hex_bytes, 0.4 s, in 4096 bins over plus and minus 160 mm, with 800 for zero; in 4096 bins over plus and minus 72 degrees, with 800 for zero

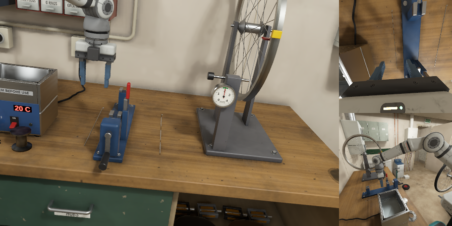R -188 322 910, 0 100 -1, 100 0 1, 60. Camera 1380, 5 40 92, 99 -13 0

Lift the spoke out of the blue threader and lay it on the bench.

done
